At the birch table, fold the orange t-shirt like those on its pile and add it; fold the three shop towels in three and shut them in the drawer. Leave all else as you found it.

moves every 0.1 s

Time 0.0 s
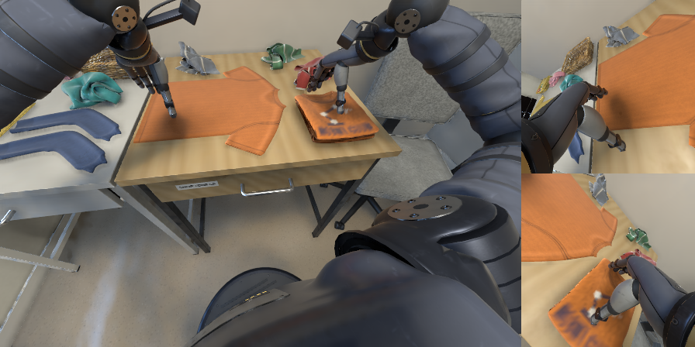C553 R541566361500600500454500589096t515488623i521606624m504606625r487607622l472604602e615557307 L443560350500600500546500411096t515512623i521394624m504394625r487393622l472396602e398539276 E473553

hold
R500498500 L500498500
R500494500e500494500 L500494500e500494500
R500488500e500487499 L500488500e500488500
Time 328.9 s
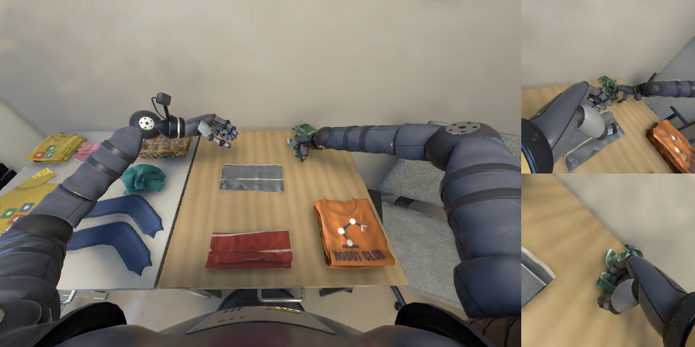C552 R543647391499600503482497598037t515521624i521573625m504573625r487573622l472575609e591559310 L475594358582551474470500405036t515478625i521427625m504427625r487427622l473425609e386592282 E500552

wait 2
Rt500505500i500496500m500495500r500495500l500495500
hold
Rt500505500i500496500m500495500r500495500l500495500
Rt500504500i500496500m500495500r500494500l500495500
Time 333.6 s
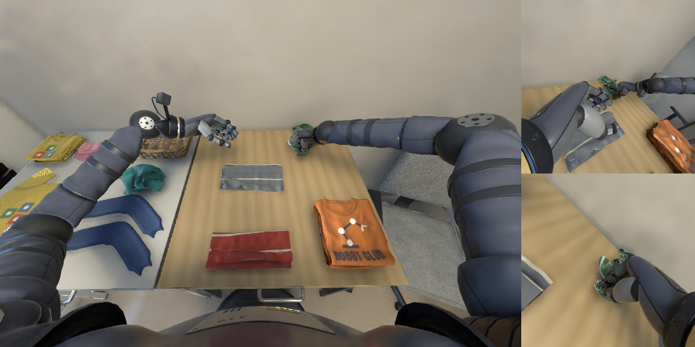C552 R543640392499600506482494598000t514540625i521550626m505549626r487547621l472549609e592555310 L475594358582551474470500405036t515478625i521427625m504427625r487427622l473425609e387592282 E500552

R500487500501500500500
R500490500501500500500
R500493500501500500500
R500496501
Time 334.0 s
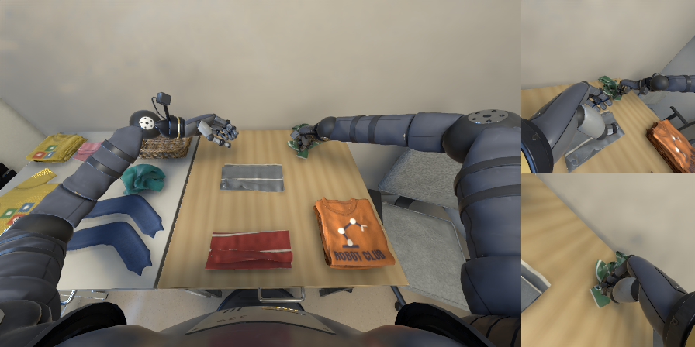C552 R543636392499600507482493598000t514540625i521550626m505549626r487547621l472549609e593553309 L475594358582551474470500405036t515478625i521427625m504427625r487427622l473425609e387592282 E500552

hold
R500500500
hold
R500499500
R501494501501500500500 L500499500500500499500
R502487502
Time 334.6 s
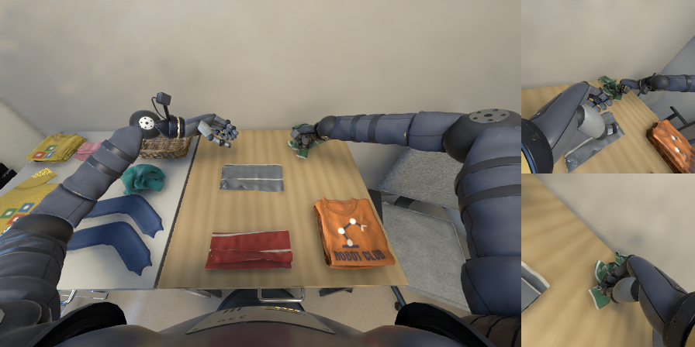C552 R544635392499600508482492598000t514540625i521550626m505549626r487547621l472549609e594552309 L475594358583550474470500405036t515478625i521427625m504427625r487427622l473425609e387592282 E500552

R504479502502499501500 L501499500499500498500
R505474502503499501500e509487495 L501498500499500497500
R505472502504499501500e508484495 L501498501499500497500
R504471502503499501500 L501499501499500498500
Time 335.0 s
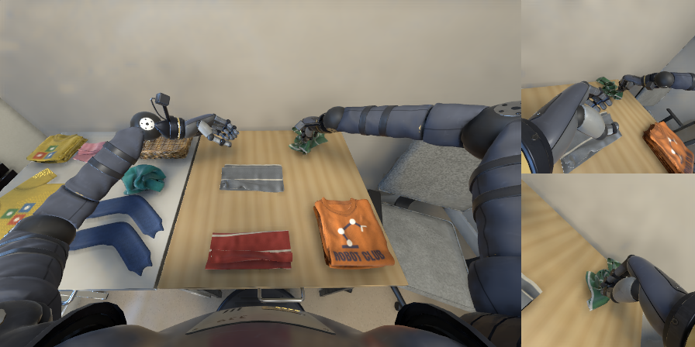C552 R545625393498599512481488597000t514540625i521550626m505549626r487547621l472549609e597547307 L476594358584547473470500405036t515478625i521427625m504427625r487427622l473425609e387594282 E500552

R504471502503499501500 L501499501499500498500
R502471501503499501500 L501498501499499497500
R503472500503499500500 L501498501499499497500
R502471500503499500500 L501498500500500498500
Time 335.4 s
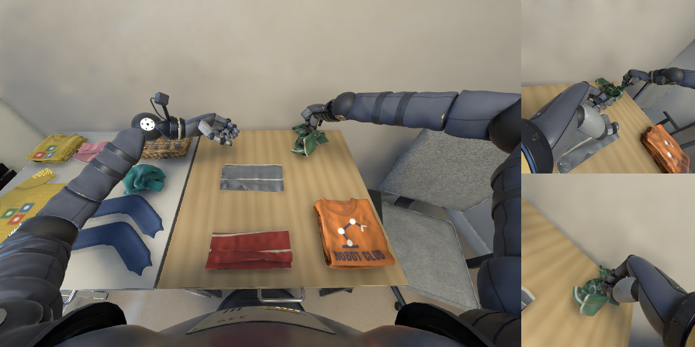C552 R547612394497599517479483596000t514539625i521550626m505549626r487547621l472549609e601541303 L476593358586543473470500404036t515478625i521427625m504427625r487427622l473425609e388594282 E500552

R501471500503499501500e505486494 L501498500500500498500
R500471500503499501500e504485494 L502498501499500497500
R500471500502499501500 L502498501499500497500
R500471499501498502500 L501499501499501498500
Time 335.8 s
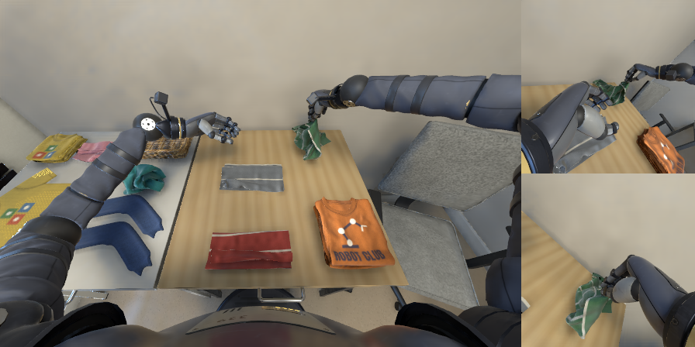C552 R547599394495598521478479595000t514539625i521550626m505549626r487547621l472549609e604535301 L477592359588539473470500405036t515478625i521427625m504427625r487427622l473425609e389595282 E500552

R501471498 L501499501499501498500
R500471498500498501500 L501498501500500498500
R499471497501498501500 L501498501500500498500
R500471497501499501500e503487493 L502498501499500498500
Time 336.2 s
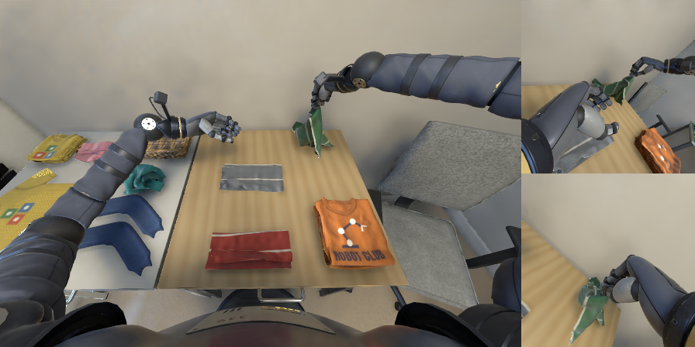C552 R547586393492597522476477594000t514539625i521550626m505549626r487547621l472549609e606530298 L478591359589536472469500405036t515478625i521427625m504427625r487427622l473425609e390596282 E500552

R500471497500498501500e502487493 L502499500499500498500
R499471496501498502500e503490493 L502499500499501498500
R499472496501498502500 L502498501499501498500
R499471496501498501500 L502498502499500498500
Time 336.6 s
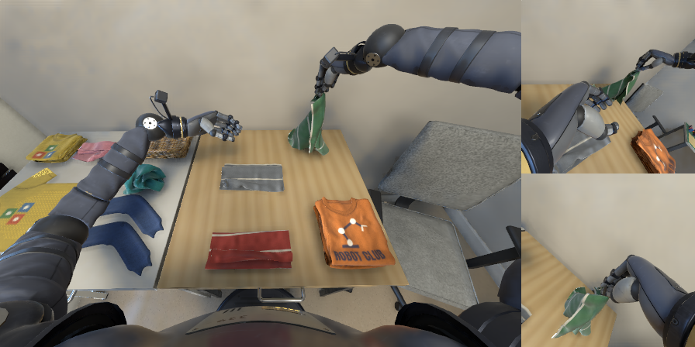C552 R546572392489597523474475593000t514539625i521550625m505549626r487547621l472549609e607525295 L479590360590533470468500405036t515478625i521427625m504427625r487427622l473425609e391597283 E500552

R499471495500498501500 L502498501499500497500
R498471494500498501500 L503498501
R497472493499498501500 L503498501500500498500
R496472493499497501500e499490496 L503498501499500497500
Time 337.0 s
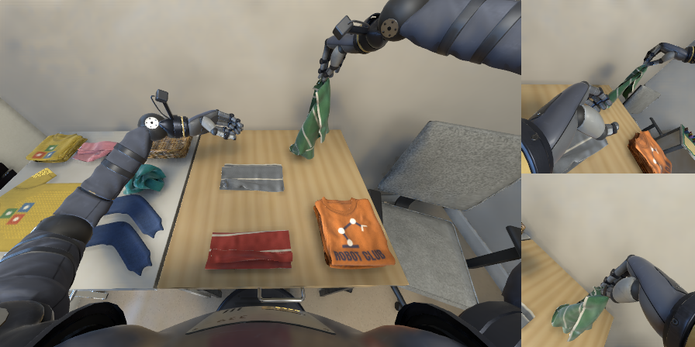C552 R545560389487597522471475592000t514539625i521550625m505549626r487547621l472549609e608522292 L480589360591530470468500405036t515478625i521427625m504427625r487427622l473425609e392598283 E500552

R495473491498497501500e498489496 L503498501499501497500
R494473490498497501500e498490496 L503498501500501498500
R493475489498497501500 L503498501499500498500
R493475487499497500500 L503498501499500497500
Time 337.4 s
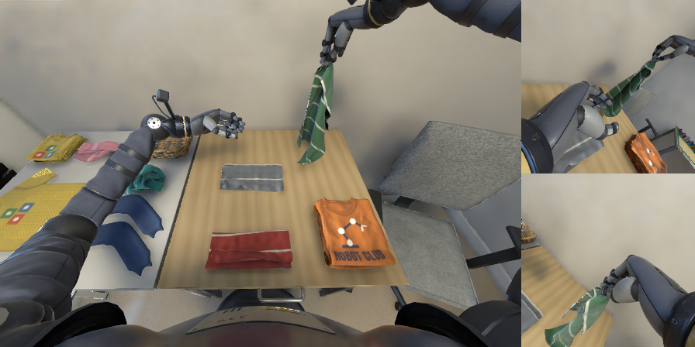C552 R543548385484597519467477592000t514539625i521550625m505549626r487547621l472549609e607518291 L481588361591526469468500405036t515478625i521427625m504427625r487427622l473425609e394599284 E500552

R492476486498497500500 L503498501499501497500
R491477485498497501500 L504498501499501497500
R489480483498496501500 L505497502499500497500
R489483480498496500500 L506497502499500496500
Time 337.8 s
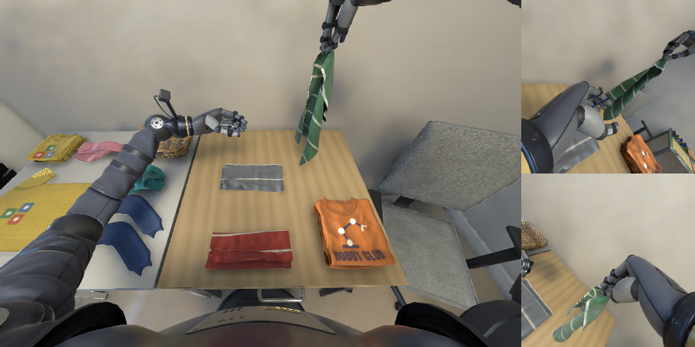C552 R538538378483597515463479590000t514539625i521550625m505549626r487547621l472549609e607515289 L483587361592521467467500406036t515478625i521427625m504427625r487427622l473425609e396600285 E500552

R488486478498496500500 L507496502499500496500
R488489478498497499500e500490493 L508496502498500496500
R490492481498498499500 L507496502499500497500
R493497486498498500500 L504497501499500498500
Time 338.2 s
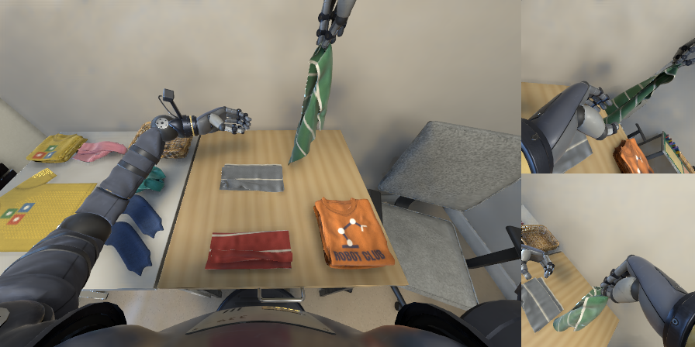C552 R533533368483598512459482589000t513539625i521550625m505549626r487547621l472549609e607511286 L486585362593515467467500406036t515478625i521427625m504427625r487427622l473425609e399602286 E500552

R496499493 L502498501
hold
hold
hold
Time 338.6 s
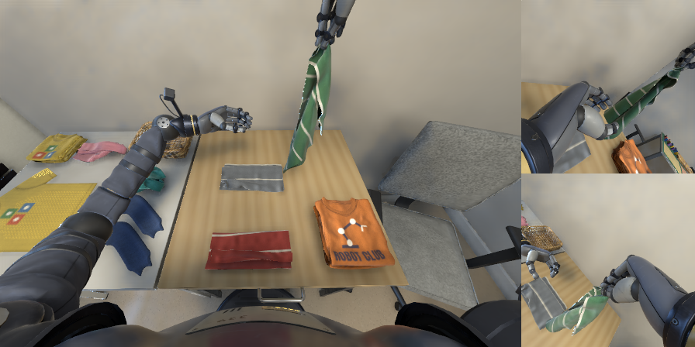C552 R532533367483598511458483589000t513539625i521550625m505549626r487547621l472549609e607511286 L487585363593514467467499406036t515478625i521427625m504427625r487427622l473425609e400602286 E500552

hold
hold
hold
hold
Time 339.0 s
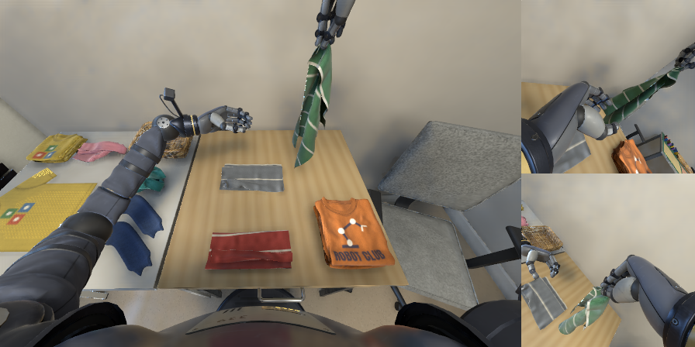C552 R532533367483598511458483589000t513539625i521550625m505549626r487547621l472549609e607511286 L487585363593514467467499406036t515478625i521427625m504427625r487427622l473425609e400602286 E500552

hold
hold
hold
hold
